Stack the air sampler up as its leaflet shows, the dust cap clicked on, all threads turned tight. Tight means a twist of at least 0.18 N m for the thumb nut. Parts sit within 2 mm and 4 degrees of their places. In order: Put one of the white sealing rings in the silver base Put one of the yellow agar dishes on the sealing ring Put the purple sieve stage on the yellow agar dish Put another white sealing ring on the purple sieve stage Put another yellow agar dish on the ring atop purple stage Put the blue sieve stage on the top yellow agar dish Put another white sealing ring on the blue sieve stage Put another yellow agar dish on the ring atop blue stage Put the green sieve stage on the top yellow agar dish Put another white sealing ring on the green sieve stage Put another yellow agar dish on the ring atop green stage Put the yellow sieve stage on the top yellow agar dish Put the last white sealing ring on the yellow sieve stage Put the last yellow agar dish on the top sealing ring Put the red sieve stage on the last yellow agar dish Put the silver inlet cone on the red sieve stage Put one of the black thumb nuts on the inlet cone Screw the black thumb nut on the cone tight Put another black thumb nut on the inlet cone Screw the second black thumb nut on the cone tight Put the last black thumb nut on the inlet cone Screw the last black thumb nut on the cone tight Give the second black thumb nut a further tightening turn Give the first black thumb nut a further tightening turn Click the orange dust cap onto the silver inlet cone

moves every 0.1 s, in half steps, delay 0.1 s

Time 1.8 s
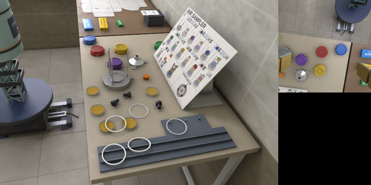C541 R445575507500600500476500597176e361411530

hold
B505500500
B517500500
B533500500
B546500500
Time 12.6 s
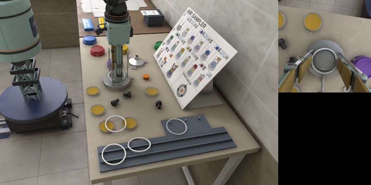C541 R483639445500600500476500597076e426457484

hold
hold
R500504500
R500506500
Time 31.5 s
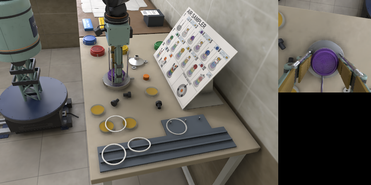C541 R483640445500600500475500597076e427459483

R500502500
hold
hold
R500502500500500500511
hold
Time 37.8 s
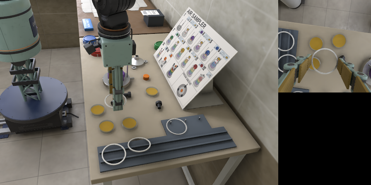C541 R486621394501600498475502597077e417465464

R494432598
R492436600
R493440602
R493446602
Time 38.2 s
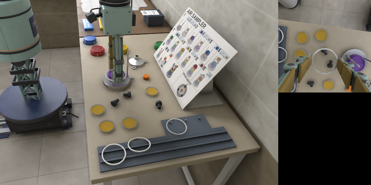C541 R485609412501600498475502597077e414452475

R492456607
R493470609
R494506598
R494544579
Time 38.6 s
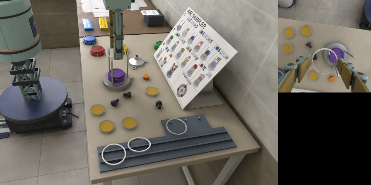C541 R483600433501600498475502597077e410440489

R498586549
R499606523
R501616504
R500612500
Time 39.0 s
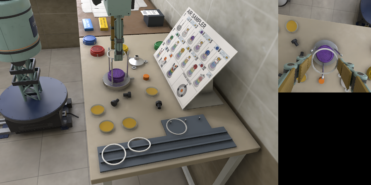C541 R483617445499600500475499597077e419447489

R500588500
R498560501
R498528501
hold
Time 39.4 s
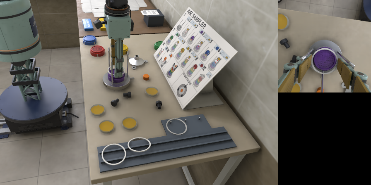C541 R483633445499600500475499597077e424455485

hold
hold
R502504499
R500506500
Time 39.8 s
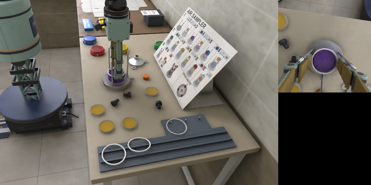C541 R483634445500600500475500597077e424455485

R500508500
R500508500
R502508499
R500508500
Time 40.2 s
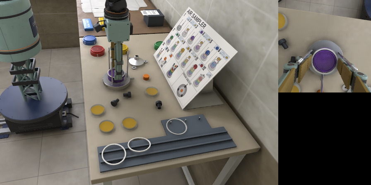C541 R483635445500600500475500597077e425456484

hold
hold
hold
R500500500500500500510
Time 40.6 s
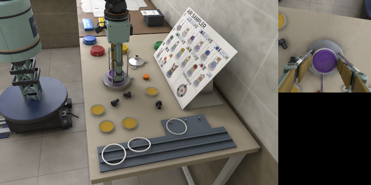C541 R483636445500600500475500597077e425456484

R500500500500500500509
hold
hold
hold
hold
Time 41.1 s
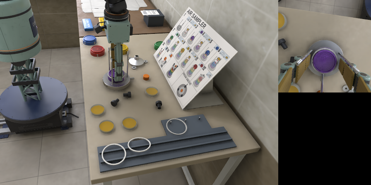C541 R483636445500600500475500597086e425456484

R500480500
R500458500
R500426500
R500408500
R502394499
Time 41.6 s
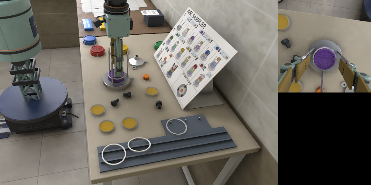C541 R483626445500600500475500597086e420448488

R506394498
R522408491
R544426485
R571462473
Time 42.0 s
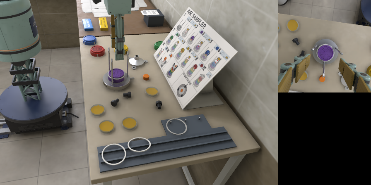C541 R485605444501600500475501597086e414440493

R590496465501500502482
R597526461
R595542463
R588556465
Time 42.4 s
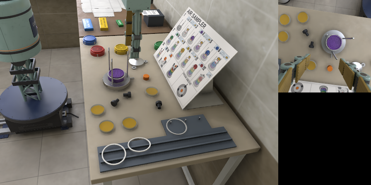C541 R503604437498600501475499597080e425454488

R581570470
R567584474
R554594480
R539604484
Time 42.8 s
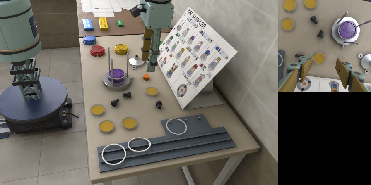C541 R517616432498600501475498597068e435467484

R524602491
R513582494
R505556496
R501528498
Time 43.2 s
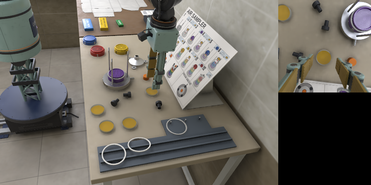C541 R523636429498600501475499597068e443483480

hold
hold
R498500501499500498500
hold
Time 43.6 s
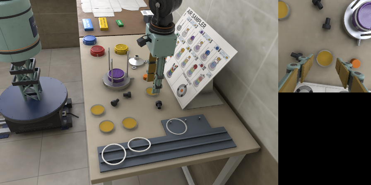C541 R523638429499600500475500597068e443483479

hold
R502514499
R500528500
R501534502
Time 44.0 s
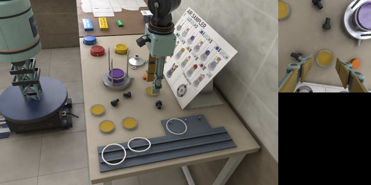C541 R523639429500600500475500597068e443483479

R501526502
R500516500
R499512498
R500508500
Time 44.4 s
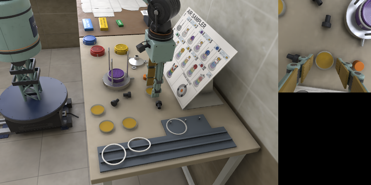C541 R523645429500600500475500597068e445487478

R500506500
hold
R500502500
R500500500500500500483
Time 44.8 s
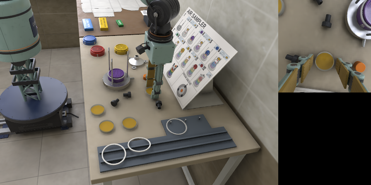C541 R523646429500600500475500597068e445487478

hold
R500500500
hold
hold
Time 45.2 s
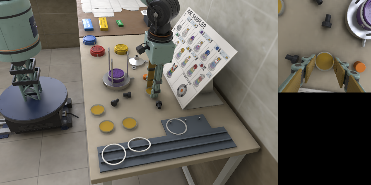C541 R523646429500600500475500597054e445487478

hold
R500500500500500500497
R500500500500500500497
R500500500500500500497
R500500500500500500497
R500500500500500500497
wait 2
R500480500
R500456500
R494422502500500500497
R490402503
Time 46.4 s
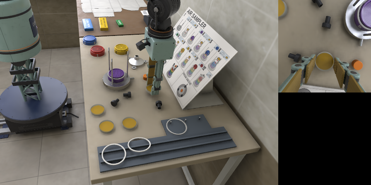C541 R523638429501600500475501597054e443482480

R478392509
R467394514
R449406519
R438412525
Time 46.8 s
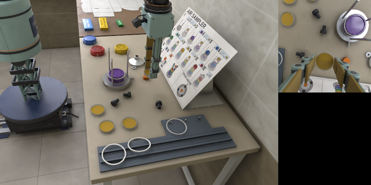C541 R516617432501600499475501597054e433464485

R425424529
R414436534
R406450536
R405464539
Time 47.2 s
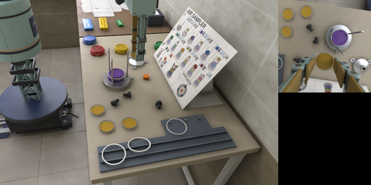C541 R499603438502600499475502597054e420446491

R408494536
R419526530
R447568520
R476596509
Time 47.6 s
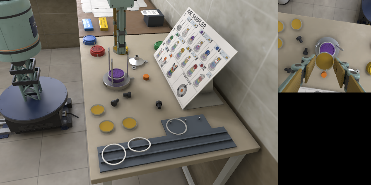C541 R484605444502600499475501597054e413439494

R495612504
R499606502
R499580502
R498554501
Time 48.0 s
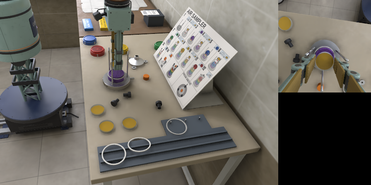C541 R483628445499600501475499597054e422452487

R498526501
hold
R500500500
hold
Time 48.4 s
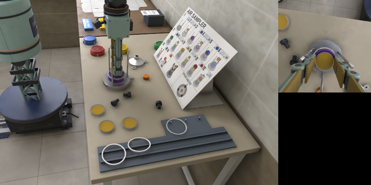C541 R483631445500600500475500597054e423453486

hold
R500504500
R500506500
R500508500
R500508500
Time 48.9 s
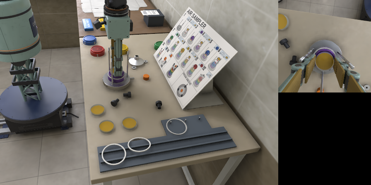C541 R483632445500600500475500597054e424454485

R500508500
R500508500
hold
hold
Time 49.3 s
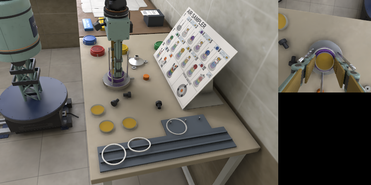C541 R482634445500600500475500597054e424454485

R502502499500500500510
hold
hold
R500502500
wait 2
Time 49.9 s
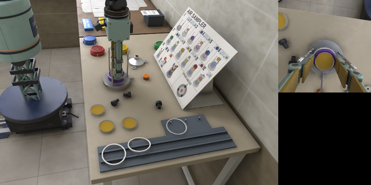C541 R483634445500600500475500597064e425455485

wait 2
R500480500
R500456500
R500422500
R500404500
